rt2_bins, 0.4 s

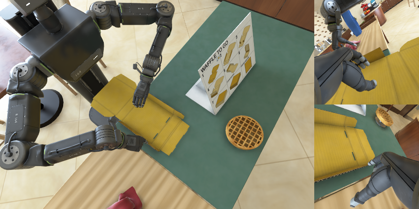R 534 -146 87, -15 -5 -99, 80 58 -15, 61, tips 12 -11 103, 13 89 104, 5 37 63, -8 34 57, -18 33 50. L 404 24 81, -5 -30 -95, -30 92 -27, 38, tips 13 -16 104, 18 -66 105, 3 -68 105, -11 -66 102, -23 -69 92. Base. Camera 751 -170 826, -31 28 -91, 79 60 -8

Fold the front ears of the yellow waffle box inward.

0 145 123 111 110 149 116 62 128 128 128 128 128 128 128 128 128 128 128 127 128 128 128 128 128 96 128 128 128 183 128 128 128 128 128 128 128 129 128 128 128 128 128 128 128 128 128 128
